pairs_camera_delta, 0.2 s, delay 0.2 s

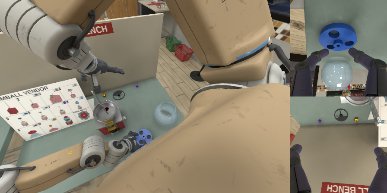R -185 -91 433, -10 4 99, -97 22 -11, 126, tips 0 -84 141, 0 83 141. L -27 246 567, 38 17 91, -73 -55 41, 41, tips 0 29 146, 0 -28 147. Base. Head -44 53. Camera 666, 0 -60 -80

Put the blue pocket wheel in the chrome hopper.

R: position x=+0 y=+0 z=+0 rotation rx=+0.1 ry=+0.0 rz=+0.0 index index_x=+0 index_y=+0 index_z=+0 | L: position x=+15 y=+5 z=+34 rotation rx=+0.1 ry=+0.0 rz=+0.0 grip=+1 thumb thumb_x=+0 thumb_y=+0 thumb_z=+0 index index_x=+0 index_y=+1 index_z=+0
